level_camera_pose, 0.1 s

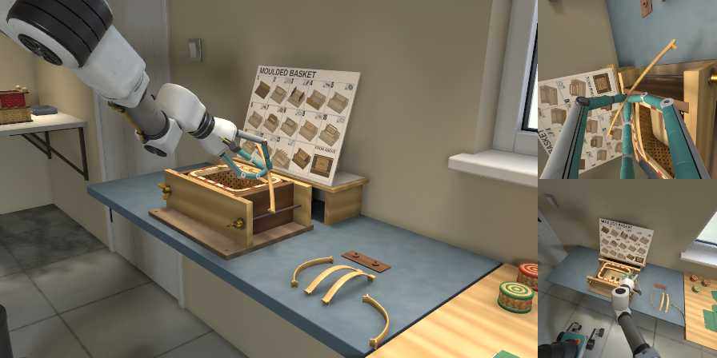R -9 300 1101, 62 59 52, -76 62 20, 1, tips 0 -9 199, 5 3 199, -5 3 199. Base. Camera 483, 0 28 96, 100 0 0
R498575525562559552424562520001t500500500i500500500m500500500 B500500500

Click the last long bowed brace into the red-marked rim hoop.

R490573533571536561445582516000t500510497i493492496m507493497
